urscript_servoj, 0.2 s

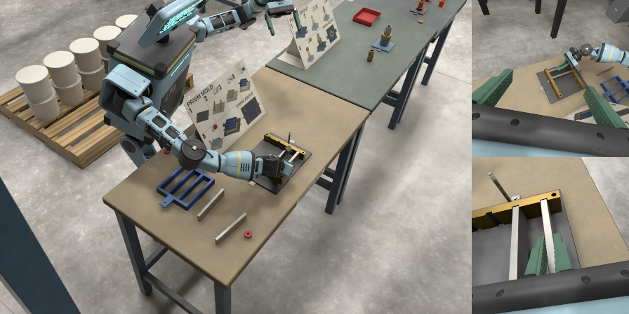R joints 82 19 -80 48 -55 47 -73, 651 -54 897, 22 78 -59, 96 -27 0, 12. L joints 95 57 -32 102 -80 84 -4, 499 276 1331, 53 -63 -57, -77 -64 0, 110. Torso joints 484. Base. Camera 879 -1332 2278, -24 65 -73, 93 36 1
servoj([1.4309, 0.3321, -1.3993, 0.8303, -0.9672, 0.8133, -1.2721]) # right
rq_move(227) # right
servoj([1.6600, 0.9993, -0.5562, 1.7829, -1.3956, 1.4742, -0.0645]) # left
rq_move(0) # left
set_torso([0.484])
set_base([0.000, 0.000, 0.0000])

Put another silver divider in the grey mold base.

servoj([1.4268, 0.3348, -1.3978, 0.8330, -0.9675, 0.8104, -1.2758]) # right
rq_move(255) # right
servoj([1.6584, 1.0004, -0.5557, 1.7839, -1.3949, 1.4734, -0.0647]) # left
